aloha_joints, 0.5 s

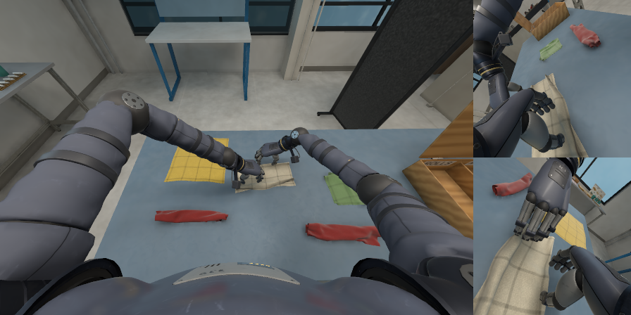R joints 47 31 -61 63 91 -59 -69, 567 -150 50, 0 0 -100, 13 99 0, 52, tips 15 13 124, 21 80 126, 4 81 125, -13 81 122, -28 83 109. L joints 89 5 -138 87 69 -5 26, 457 -65 68, 0 0 -100, -21 98 0, 52, tips 14 -13 125, 21 -80 125, 4 -80 125, -13 -81 122, -27 -83 109. Torso joints 834. Base. Head 0 54. Camera 124 1 715, 58 0 -81, 0 -100 0
[1.556, 0.088, -2.414, 1.520, 1.198, -0.089, 0.453, 0.54, 0.014, -0.013, 0.125, 0.021, -0.080, 0.125, 0.004, -0.080, 0.125, -0.013, -0.081, 0.122, -0.027, -0.083, 0.109, 0.827, 0.534, -1.069, 1.103, 1.592, -1.037, -1.204, 0.54, 0.015, 0.013, 0.124, 0.021, 0.080, 0.126, 0.004, 0.081, 0.125, -0.013, 0.081, 0.122, -0.028, 0.083, 0.109, 0.834, 0.000, 0.000, 0.000, 0.000, 0.948]

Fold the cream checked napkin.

[1.570, -0.142, -2.566, 1.321, 0.460, 0.125, 1.305, 0.55, 0.015, -0.013, 0.125, 0.021, -0.080, 0.125, 0.004, -0.080, 0.125, -0.013, -0.081, 0.122, -0.027, -0.083, 0.109, 0.862, 0.444, -1.092, 0.977, 1.635, -1.120, -1.382, 0.54, 0.015, 0.013, 0.124, 0.021, 0.080, 0.126, 0.004, 0.081, 0.125, -0.013, 0.080, 0.122, -0.028, 0.082, 0.109, 0.835, 0.000, 0.000, 0.000, -0.002, 0.948]
